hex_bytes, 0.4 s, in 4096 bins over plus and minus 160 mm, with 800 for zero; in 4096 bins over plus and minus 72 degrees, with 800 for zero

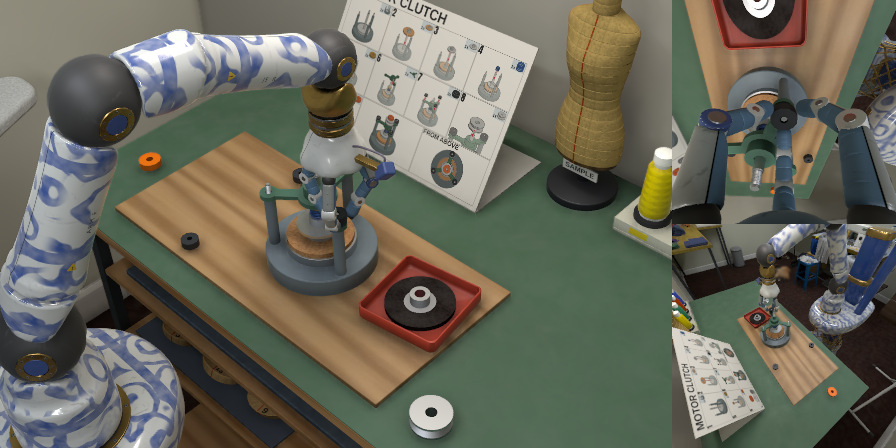R -48 914 1075, -1 100 0, -94 -1 -34, 29, tips 0 -21 146, 20 12 147, -20 11 147. Base. Camera 1872, -4 66 75, 100 5 0

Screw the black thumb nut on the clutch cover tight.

800800800800800800EDB8008427E27A17CE7D985C7D57DA800800800
